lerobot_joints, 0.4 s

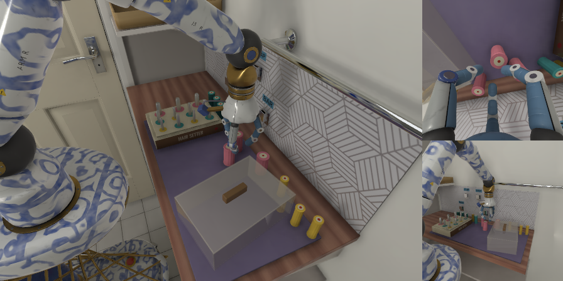R joints -12 31 2 95 -1 54 -46, 536 113 94, 1 0 -100, 49 87 0, 36, tips 0 -27 147, 22 13 146, -22 13 146. Torso joints 528. Base. Camera 430 -358 523, 5 75 -66, 99 -10 -3
{"j1.pos": -12.1, "j2.pos": 31.2, "j3.pos": 1.8, "j4.pos": 95.0, "j5.pos": -1.5, "j6.pos": 53.6, "j7.pos": -46.4, "grip.pos": 26, "thumb_x.pos": 0.0, "thumb_y.pos": -27.4, "thumb_z.pos": 146.5, "index_x.pos": 22.3, "index_y.pos": 13.1, "index_z.pos": 146.1, "middle_x.pos": -21.9, "middle_y.pos": 12.6, "middle_z.pos": 145.7, "t1.pos": 527.8, "forward.pos": 0.0, "left.pos": 0.0, "turn_left.pos": 0.0}

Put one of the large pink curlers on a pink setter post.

{"j1.pos": -11.7, "j2.pos": 28.4, "j3.pos": 5.1, "j4.pos": 99.1, "j5.pos": -3.3, "j6.pos": 52.3, "j7.pos": -55.4, "grip.pos": 33, "thumb_x.pos": 0.0, "thumb_y.pos": -31.0, "thumb_z.pos": 146.8, "index_x.pos": 27.3, "index_y.pos": 15.7, "index_z.pos": 146.5, "middle_x.pos": -26.5, "middle_y.pos": 15.2, "middle_z.pos": 146.6, "t1.pos": 527.9, "forward.pos": 0.0, "left.pos": 0.1, "turn_left.pos": 0.0}
